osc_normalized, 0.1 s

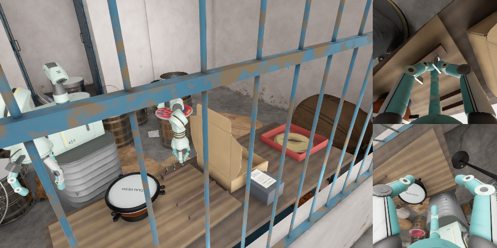R 560 -275 406, 0 0 -100, -94 -34 -1, 91, tips 0 -54 146, 47 27 147, -47 26 147. L 489 332 85, 0 0 -100, 34 94 0, 0, tips 0 12 145, 6 -4 145, -5 -3 145. Base. Camera 1201 -371 822, -61 65 -46, 75 66 -6

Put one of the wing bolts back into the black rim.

[0.000, 0.000, 0.000, 0.000, 0.000, 0.000, -0.29, 0.000, 0.000, 0.000, 0.000, 0.000, 0.000, 0.000, 0.000, 0.000, 0.003, -0.005, 0.025, 0.000, 0.000, 0.000, 0.78, 0.000, 0.000, 0.000, 0.000, 0.000, 0.000, 0.000, 0.000, 0.000, 0.000, 0.000, 0.000]
